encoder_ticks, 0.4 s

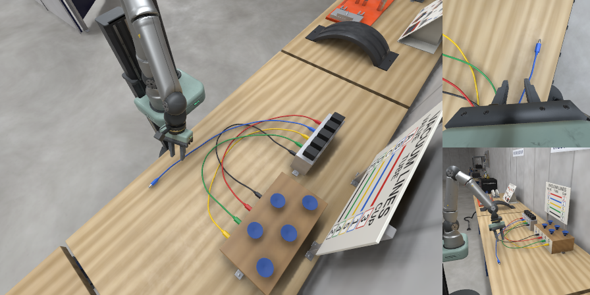R joints -32 6 -54 135 -24 29 68, 376 -193 108, 13 -35 -93, -94 -34 0, 34. Torso joints 482. Base. Camera 793 -344 822, -37 34 -86, 74 67 -6
1688,2116,1431,3582,1776,2378,2824,34,482,0,0,2048

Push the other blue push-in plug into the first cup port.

1849,2175,1412,3560,1877,2341,2715,34,482,0,0,2048
